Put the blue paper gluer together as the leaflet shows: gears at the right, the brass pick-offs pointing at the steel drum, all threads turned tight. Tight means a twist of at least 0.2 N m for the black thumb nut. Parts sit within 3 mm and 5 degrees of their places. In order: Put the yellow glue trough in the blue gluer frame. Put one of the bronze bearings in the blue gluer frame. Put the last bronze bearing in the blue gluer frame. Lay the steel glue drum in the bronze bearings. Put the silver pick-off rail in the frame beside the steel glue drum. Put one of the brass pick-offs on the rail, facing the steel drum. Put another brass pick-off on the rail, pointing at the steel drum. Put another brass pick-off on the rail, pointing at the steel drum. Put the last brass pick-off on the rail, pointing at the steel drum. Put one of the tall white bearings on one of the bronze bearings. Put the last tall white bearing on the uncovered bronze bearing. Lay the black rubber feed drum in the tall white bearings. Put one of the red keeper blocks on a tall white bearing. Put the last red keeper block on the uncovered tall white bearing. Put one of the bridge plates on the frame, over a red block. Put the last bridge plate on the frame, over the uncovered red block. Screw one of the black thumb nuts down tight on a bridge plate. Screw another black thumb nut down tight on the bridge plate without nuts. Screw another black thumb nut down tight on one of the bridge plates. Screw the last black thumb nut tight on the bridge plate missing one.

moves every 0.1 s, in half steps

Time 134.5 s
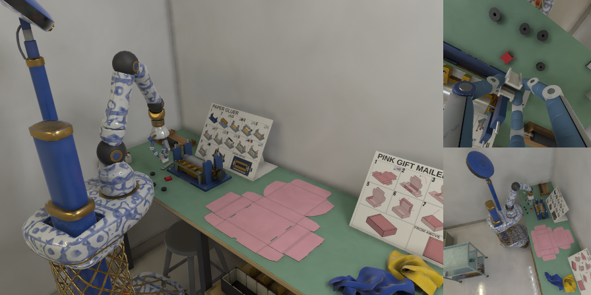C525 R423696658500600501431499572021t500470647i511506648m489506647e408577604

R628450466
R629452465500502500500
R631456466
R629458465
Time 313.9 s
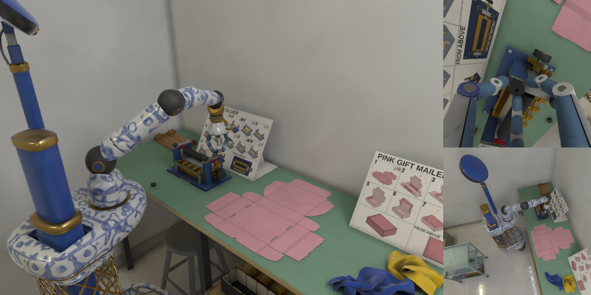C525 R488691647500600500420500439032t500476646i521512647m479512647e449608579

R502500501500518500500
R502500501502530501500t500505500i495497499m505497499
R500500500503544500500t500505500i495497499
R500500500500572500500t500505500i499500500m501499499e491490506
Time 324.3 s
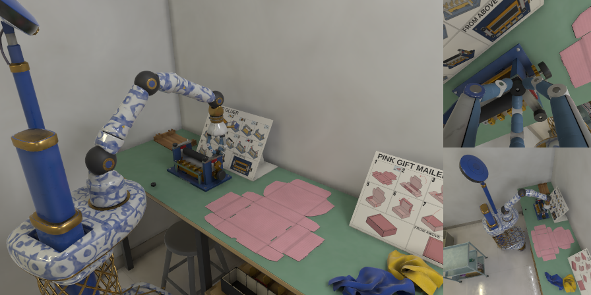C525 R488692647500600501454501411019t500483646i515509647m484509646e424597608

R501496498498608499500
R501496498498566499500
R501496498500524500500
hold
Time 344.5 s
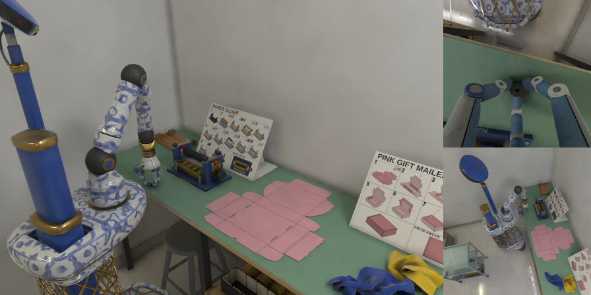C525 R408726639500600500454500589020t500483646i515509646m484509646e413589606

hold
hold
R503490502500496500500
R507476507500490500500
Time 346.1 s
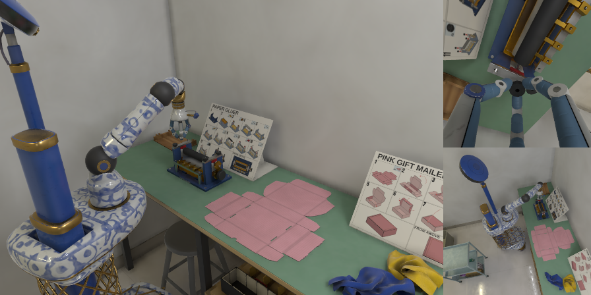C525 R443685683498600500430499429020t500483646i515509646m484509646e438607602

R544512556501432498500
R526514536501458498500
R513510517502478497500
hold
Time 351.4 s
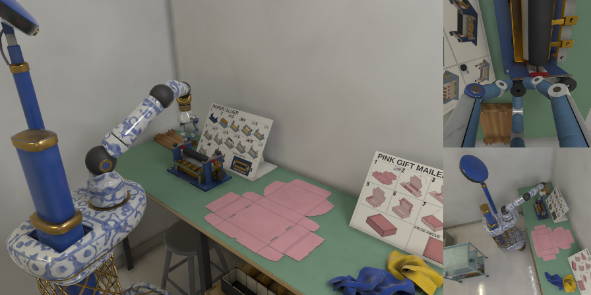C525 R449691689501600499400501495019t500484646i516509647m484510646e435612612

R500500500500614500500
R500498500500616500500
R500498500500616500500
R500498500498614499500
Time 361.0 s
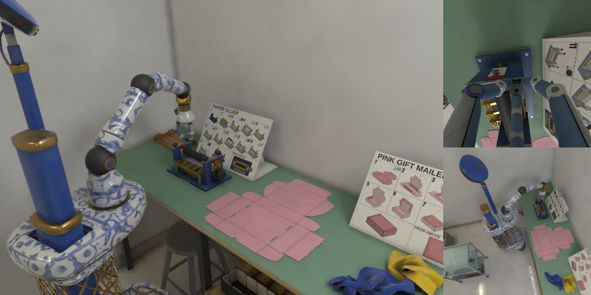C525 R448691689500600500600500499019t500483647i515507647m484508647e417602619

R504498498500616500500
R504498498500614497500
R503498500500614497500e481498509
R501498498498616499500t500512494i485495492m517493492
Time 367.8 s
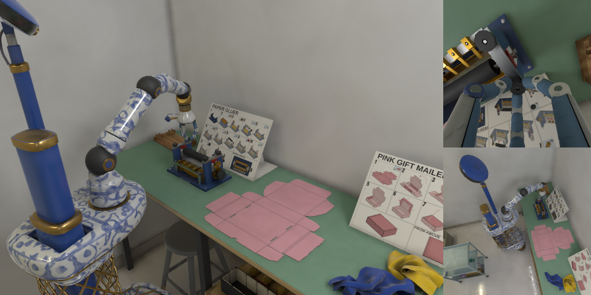C525 R449691689501600500540500591019t500483646i517508646m486508646e423604616

R500496503500614500500i485495493m511495495
R500496503500614500500
R500498503501614498500
R502498504501616498500e483496507
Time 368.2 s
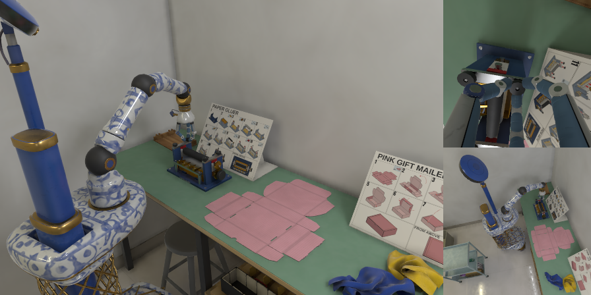C525 R448691689500600500596500530019t500483646i516508646m485508647e418603619

R503496502501616498500
R503498502501614498500i487494494m513496494
R503498502501614498500
R503496502500616500500
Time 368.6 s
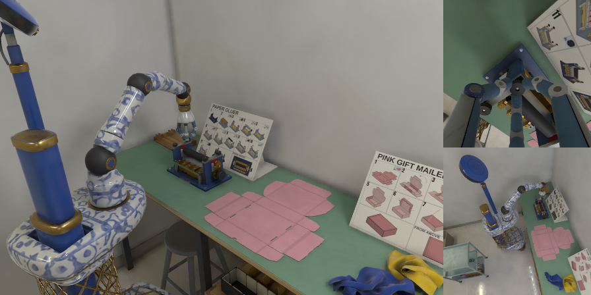C525 R448691689500600500585500447019t500483646i516508646m485508647e414602621

R503496502500616500500
R504498501500614497500
R504498501500614497500i488493493m515495493
R504496501500614500500
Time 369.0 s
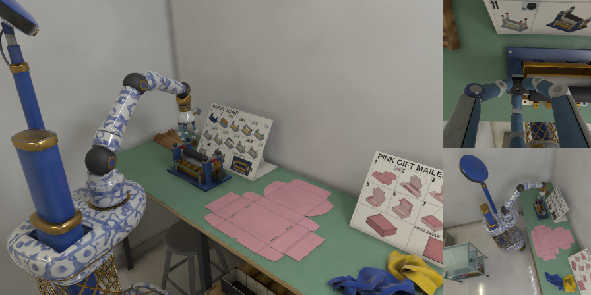C525 R448691689500600500526500403019t500483646i516509646m485509647e408602624

R506496499500614500500e484502508
R506496499500608497500
R504496498500568497500
hold
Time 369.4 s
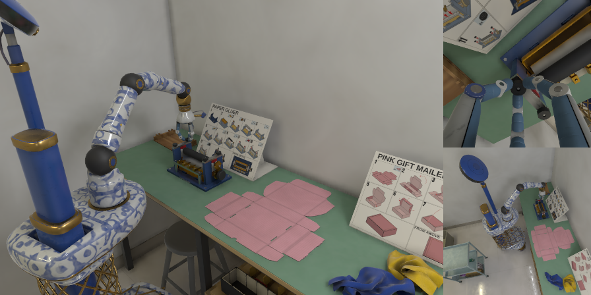C525 R448691689500600500455500411019t500484646i517509646m485510647e405603626

R504496498500504500500
hold
hold
R500500500500500500500
hold
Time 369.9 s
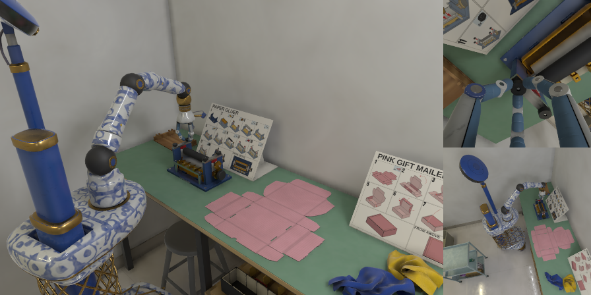C525 R448691689500600500454500411019t500484646i517509646m485510647e405603626

R501498498i486492492m513494493
hold
R500500500500500500500
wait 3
R501498498500498500500t501509496i486493493m512495494
R503496500501486498500t500504498i493497497m506497497
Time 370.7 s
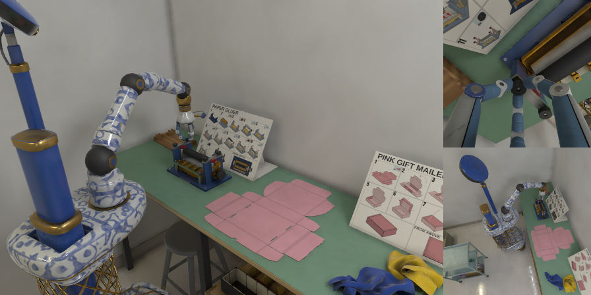C525 R448691690499600500454500411019t500484646i517509646m486510646e405603626

R504496498500474497500t500500499i500500501m501500500
R504496498498456499500t500499500i501500500m500501500
R504498498500438500500t500498500i502500500m500501500
R502500497500416500500t500498500i503500499m500502499
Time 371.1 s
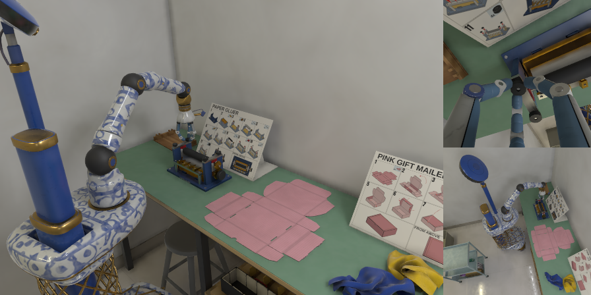C525 R449691690500600500484500401023t500483646i518510647m482510648e406603625

R501500498500398500500t500497500i504501500m500502499
R501500498499388502500t500497500i502501500m500503499
R500500500499386502500m499502499
R500500500502386501500
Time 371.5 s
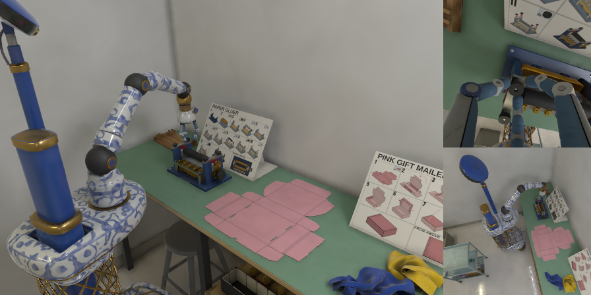C525 R449691689500600499560499420029t500479646i521511646m481512646e411602623

R500500500502388501500t500499500
R501500498500388500500t500498500m499500500
R500500500500388500500
R498500499499388502500m499499500e528504485
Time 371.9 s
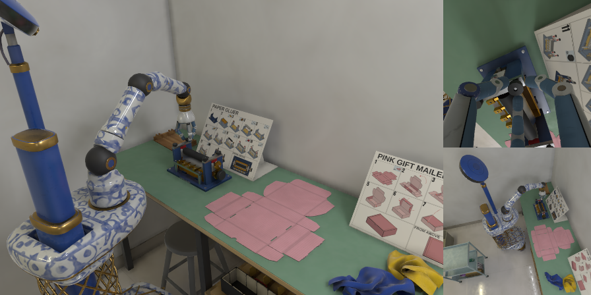C525 R449691689501600500600499491030t500477646i521511646m481513646e415602620

R498500499499388502500i500501500
R500500500502388501500
R499498502502388501500
R500498500499388502500t500499500
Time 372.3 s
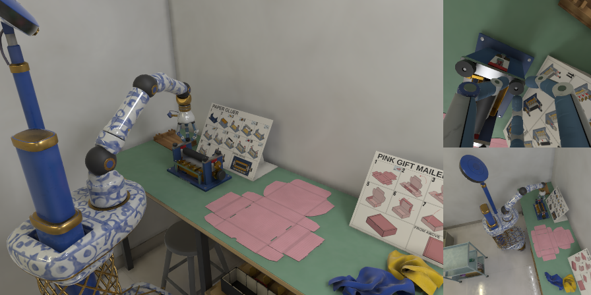C525 R449691689501600500573499568031t500477646i520512646m480512646e420603618

R500500500499388502500
R500502500500386500500
R498500499500386500500
R500498500500388500500
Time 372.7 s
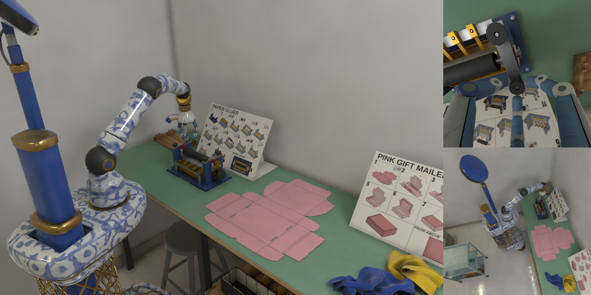C525 R449691689501600500497500600031t500476646i520512646m480512646e424605616

R500500500502388501500
R500500500500388503500e528514488
R500500500500388500500
R501500498500386500500
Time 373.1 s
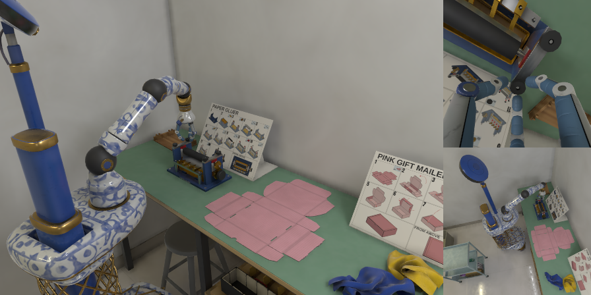C525 R449691689500600500431500572031t500476646i520512646m480512646e430607613

R498500499500388500500
R500500500500388500500
R500500500500388500500
R500500500502386501500e526520491
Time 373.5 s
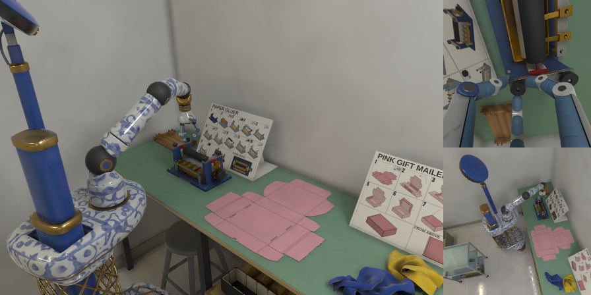C525 R449691689501600500401501486031t500476646i520512646m480512646e434610612

R500500500502386501500
R500500500500388500500
R498500499500396500500
R500500500500434500500
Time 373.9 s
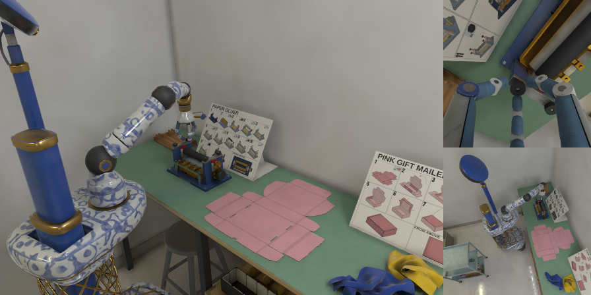C525 R449691689500600500443500418031t500476646i520512646m480512646e438614610

R501500498500476500500
hold
hold
R500500500500510500500t500501500i498499500m501499500
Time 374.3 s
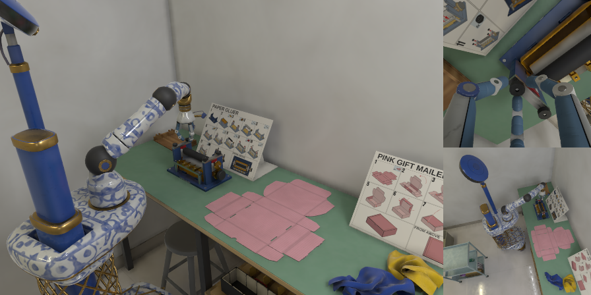C525 R449691689500600500452500412031t500476646i520512646m480512646e438614610

R499500502500520500500t500504500i496498500m503498500
R499498502500530500500
R500498500500542500500t500504500i496498500m503498500
R500500500500572500500t500504500i496497500m503498500
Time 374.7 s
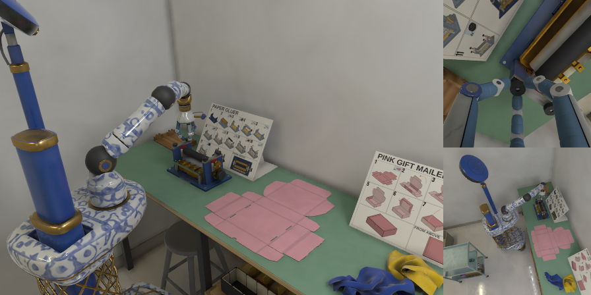C525 R449691689500600500434500425025t500480646i517510647m482511646e437613611

R500500500500600500500i501500500m499500500e489490505
R500500500500612500500t500504501m499500500
R498500499500614500500t500501499i495499498m503498499
R498498499498614499500t500504498i489495496m509495497
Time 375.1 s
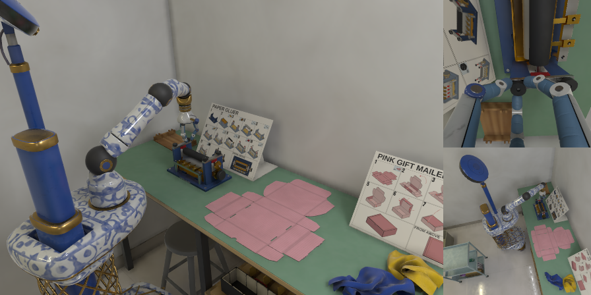C525 R449691689500600501400500494023t500483647i519510647m482510646e434610612

R500498500498616499500t500508495i483492492m514492493
R500498500500616500500t500510495
R500498500500614500500
R500498500498614499500m511493494
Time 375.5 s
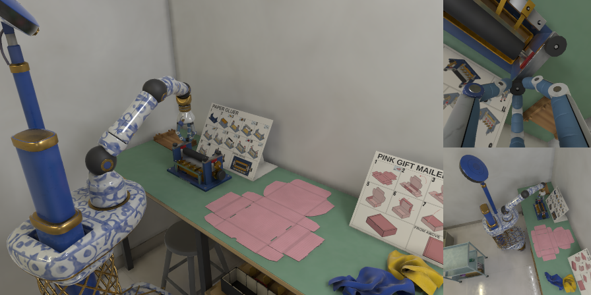C525 R449691689500600500423500564019t500483646i516508646m485509646e429606614

R500498500498616499500e483492510
R500498500500616500500
R500498500500614500500
R500498500498614499500
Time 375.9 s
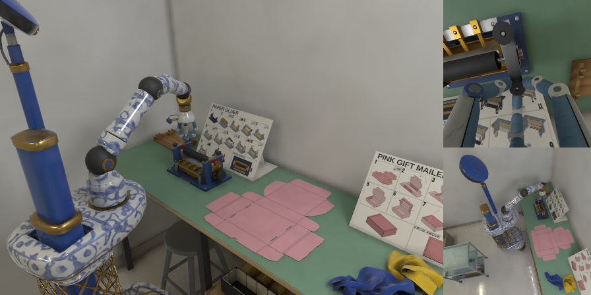C525 R449691689500600500509500600019t500482646i516508646m485509646e424605616

R502498501498616499500
R502496501500616497500
R500496500501614498500
R500498500500614500500
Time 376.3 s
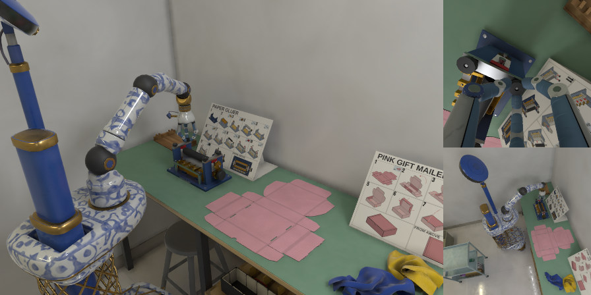C525 R449691689500600500581500558019t500482646i516508646m485508646e419603618

R500498503500614500500t500511495i487493494
R500496503498614499500e481500509
R502496501500614497500
R502498501500616497500
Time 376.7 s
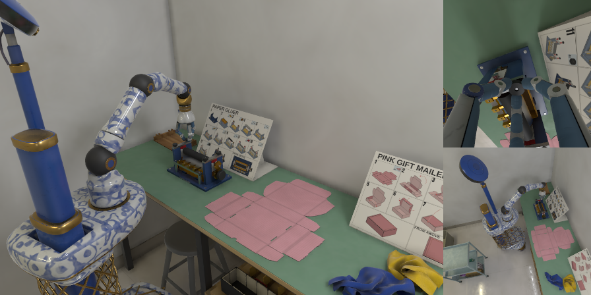C525 R449691689500600499597500477019t500482646i515508646m484508646e415603621

R502496501501616498500
R502496501500614500500
R502498501500614500500
R502498501498614499500
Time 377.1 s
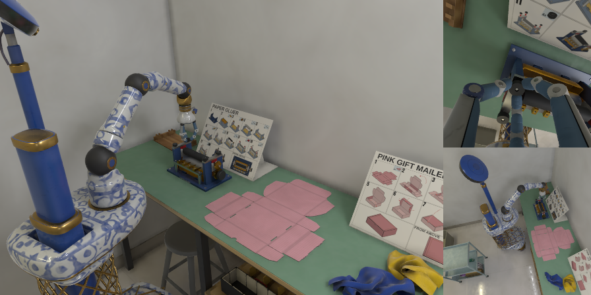C525 R448692689499600500546500411020t500483646i515509646m483509646e410603623

R502496501498616499500
R502496501500616497500
R502496501500606497500
R502496501500566500500i488491493m513492493
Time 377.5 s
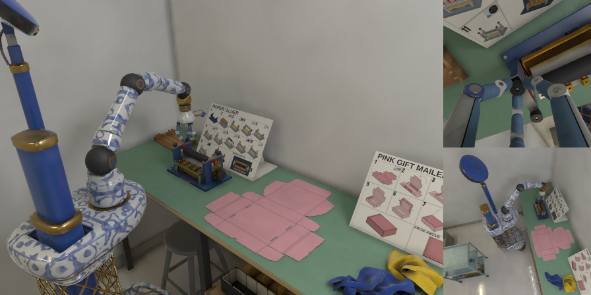C525 R448691689500600500465500406020t500483646i515509647m484509646e405603626

R502496501500524500500
hold
hold
R503498500500488500500t500507497i490493495m509494495
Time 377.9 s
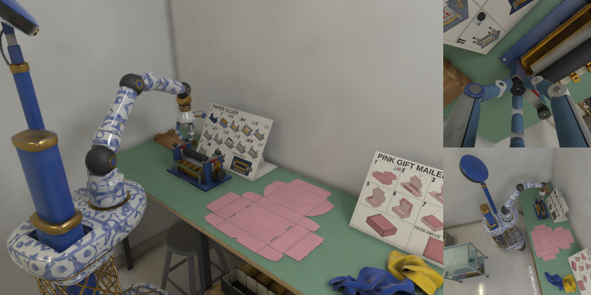C525 R448691689499600500454500411020t500484646i516509647m484510646e404603627

R503498500500474500500t500502499i496498498m503498498
R503498500500456500500t500499500i501500500m500501500
R503498500500436500500t500499500i502500500m499501500
R500500500502414501500t500498500
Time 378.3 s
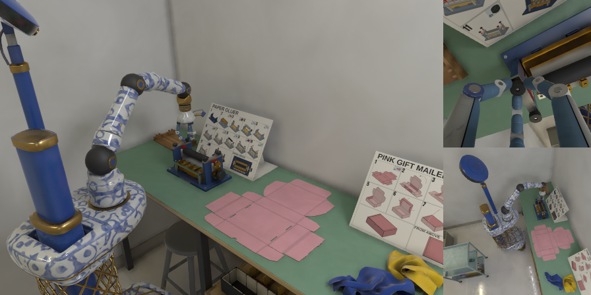C525 R449691689500600499483499401023t500482646i517511647m482510647e406603626

R500502500502398501500t500497500i502500500m499501500
R501502498500390500500t500496500i503501500m498502500
R501500498500388500500m497502500
R500500500502390501500t500499500i502501500m498502499
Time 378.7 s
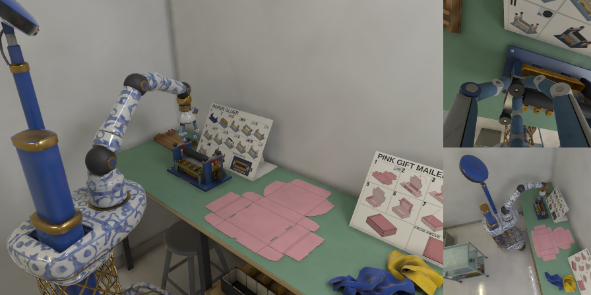C525 R449692689500600499559499419029t500478646i520511647m480512647e410603624

R498500499502390501500t500499500i502501500m500500499
R498500499499390502500t500499500m500499500
R500500500499388502500t500498501
R500502500502390501500m500500501
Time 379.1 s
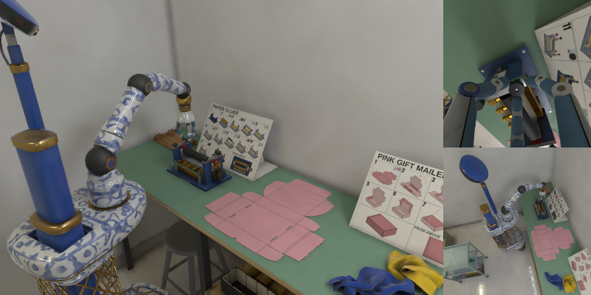C525 R449692689500600499599500488031t500477646i521512647m479512646e414603621

R500500500502390501500i500500499e528502485
R500498500500390500500
R501500498500390500500
R498500499500390503500
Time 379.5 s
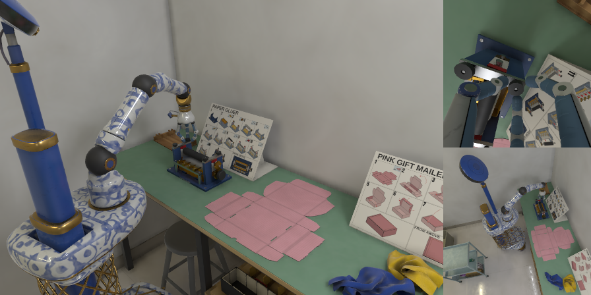C525 R449692689501600500576500565032t500476647i521511646m479512647e419603618

R500500500500390503500
R500500500500390500500
R500500500500390500500
R500500500500390500500
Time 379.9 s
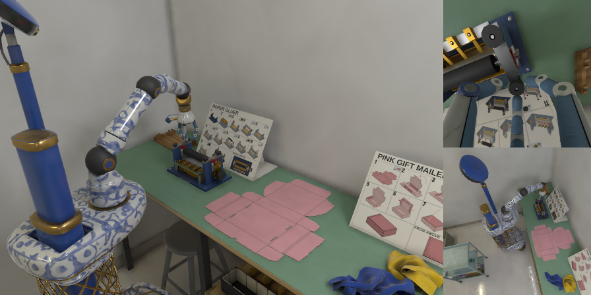C525 R449692689501600500514500599032t500476647i521512646m479512647e423604616

R500500500502390501500
R498500499500390503500
R498500499499390502500e527514490
R500500500500390500500
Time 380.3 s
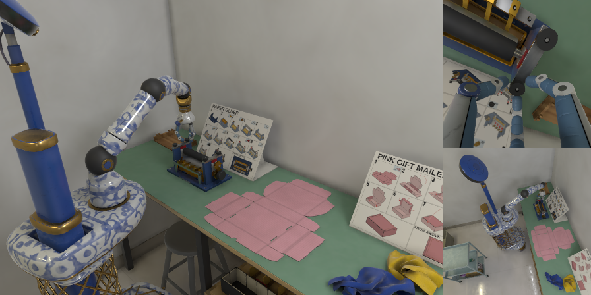C525 R449692689500600500436500577032t500476647i521512646m479512647e428607614

R501500498502390501500
R500500500502390501500
R500500500502396501500
R500500500500434500500
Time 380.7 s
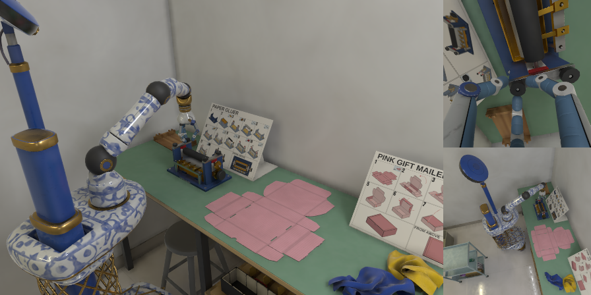C525 R449692689500600500400500506032t500476647i521512646m479512647e433609612

hold
hold
hold
R500500500500510500500t500504500i498500501m503498500
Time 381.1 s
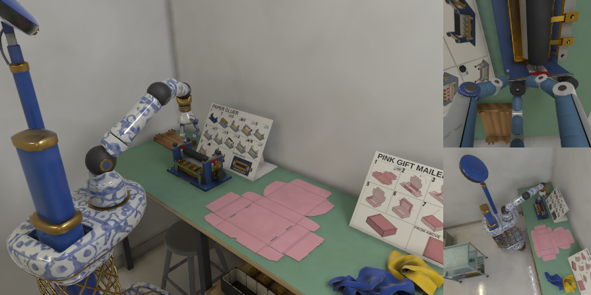C525 R449692689500600500401500487032t500476647i521512646m479512647e433610612

R500498500500520500500t500506500i496498501m505497500
R500498500500530500500t500506500i496498500
R501500498500542500500t500506500i495497500m505497500
R500500497500568500500m505497500
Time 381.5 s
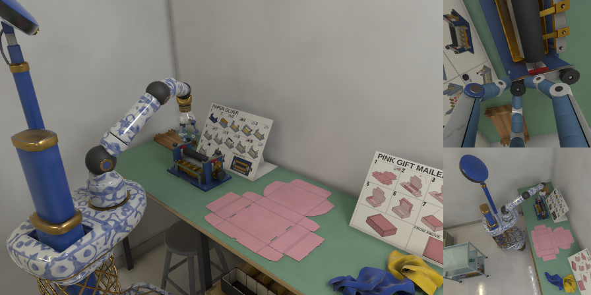C525 R449692689500600500400500509023t500482647i518510647m484510647e432609613

R498500499500592500500t500504498i494497497m505496497e485490504
R500500500498602499500t500512493i484492491m515490490
R500500500498604499500t500520489i475488484m524485483
R500498500500604500500t500521488i473487482m525483482
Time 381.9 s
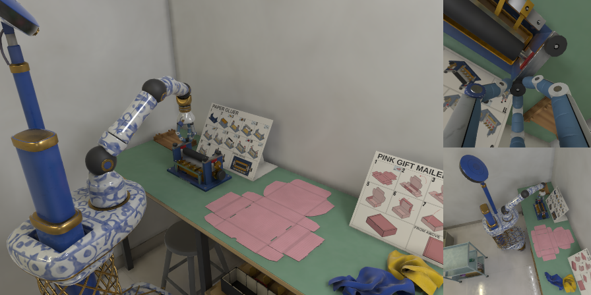C525 R449692689500600500425500566019t500484646i517508647m486510646e428606614

R500498500500604500500
R502498501498606499500
R502496501498602499500
R502496501501586498500e488494503
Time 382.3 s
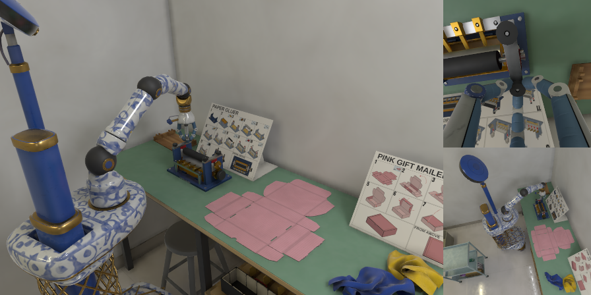C525 R449692689500600500502500600018t500484646i517508646m486509646e423604616

R502496501501568498500
R502496501500560500500
R502496501500558500500i473489484m523483483
R502496501501558498500
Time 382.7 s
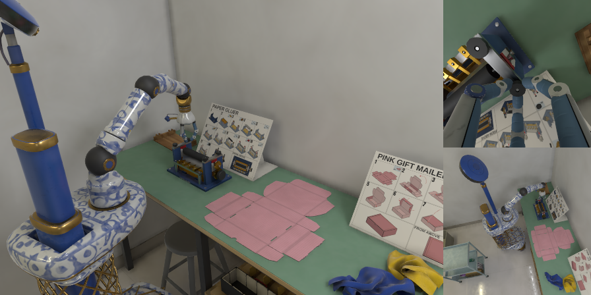C525 R448692689500600500548500588018t500484646i517508646m486509646e421604617

R502496501501558498500
R502496501500558500500
R502496501500558500500
R502496501500558500500
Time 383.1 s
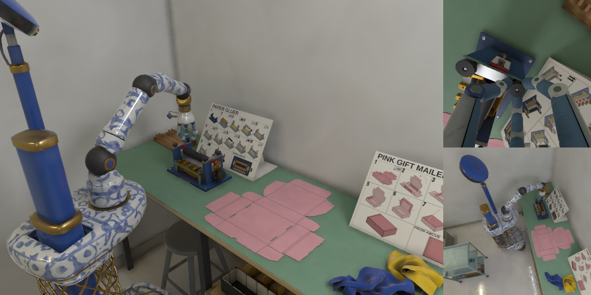C525 R448692689500600500581500559018t500484646i516508646m485508646e418603619

R503496500500558500500
R503496500500558500500
R503496500500558497500
R503496500500558497500
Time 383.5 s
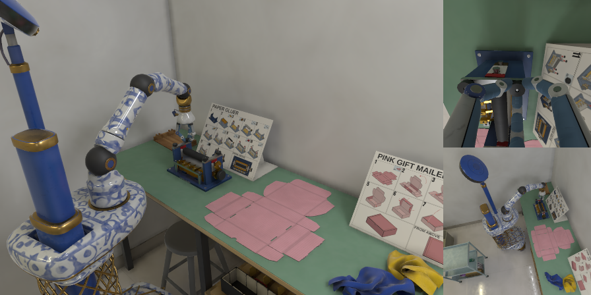C525 R448692689500600500598500519018t500483646i516508646m485509646e416603620

R502496501500558500500
R502496501500558500500
R502496501501558498500
R503496500501558498500
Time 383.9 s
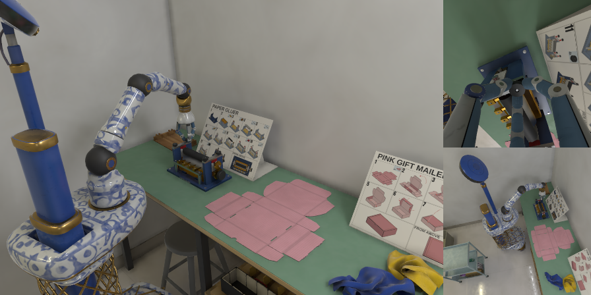C525 R448692689500600500597500476018t500483646i515508646m485509646e413602621

R503496500500558500500
R502496501500558500500
R502496501498560499500i475489485m523482483e495500504
R504496501498560499500
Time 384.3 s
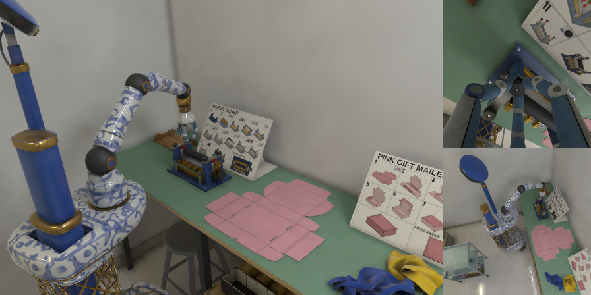C525 R448692689500600500578500437018t500484646i516508646m487510646e411602622

R504496501501558498500i474490484m522480483
R504496501501558498500
R504496501500556500500m520478482
R504496501500544500500
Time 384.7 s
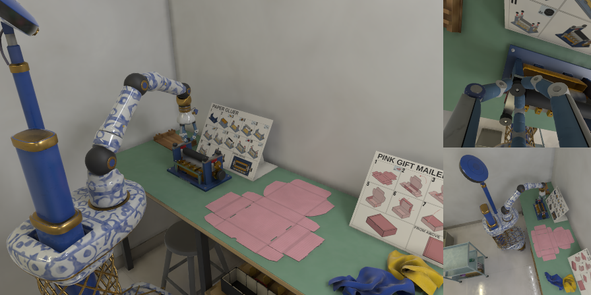C525 R448692689499600500545500411018t500484646i516506646m488512646e409602623

R504496501500530497500i473493484m519475482
R504496501500522497500
R504496501500520500500
R501500498500492500500t500521488i471495484m519475482
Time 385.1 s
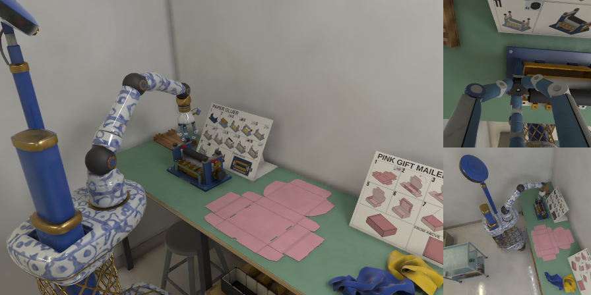C525 R448692689500600500528500404018t500484646i517506646m485506646e408602624

Rm522482483
R503500500500494500500
Rm522486485
hold
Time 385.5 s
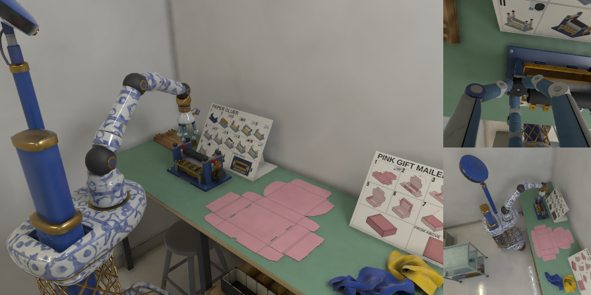C525 R448692689500600500535500406017t500485646i517507646m484504645e408602624

R504498498t500510495i485495493m512492493
R504496498t500499500i499500500m500499500
Ri501500500m499500500
Rt500499500i501501500m499500500
R501498498t500499499i501502499m499500499
